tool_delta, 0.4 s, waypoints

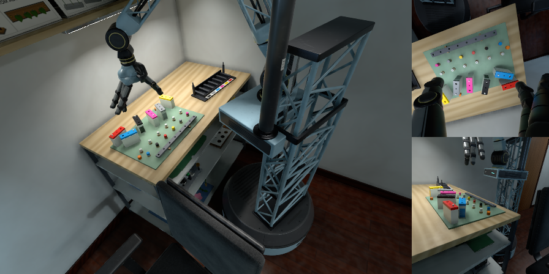R -343 535 812, 0 100 0, -79 0 -61, 152, tips 0 -93 176, 30 124 157, 0 90 178, -30 124 157. Base. Camera 1606, -7 70 71, 100 9 0

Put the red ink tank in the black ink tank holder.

R490516512500500495489t500511500i500501500m500489500r500501500
